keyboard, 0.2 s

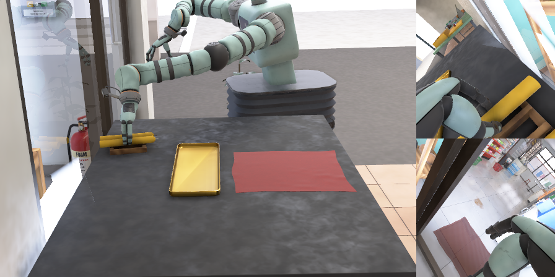R -220 483 2334, 0 100 0, -97 0 -24, 81, tips 13 -10 103, 18 89 104, 3 90 105. L -267 568 1573, -8 100 -1, -17 0 99, 17, tips 13 -23 105, 17 -52 106, 4 -53 105. Base. Camera 606, -1 34 94, 100 3 0

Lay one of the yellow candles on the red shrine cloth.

L> d18 r18 s6 q3 x14 middle 0 1 0
